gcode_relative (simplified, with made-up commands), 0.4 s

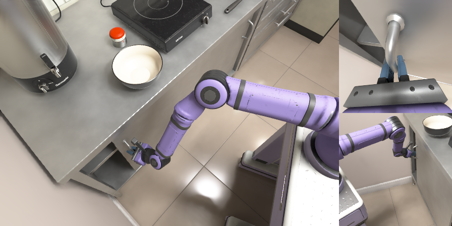R 987 133 685, 86 -3 -51, -3 -100 0, 13. Camera 677 342 1714, 18 -41 -89, -93 -37 -2

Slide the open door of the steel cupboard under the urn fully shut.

G91 G1 X26.0 Y68.3 Z-0.1 A0.0 B0.0 C0.0 S0.0
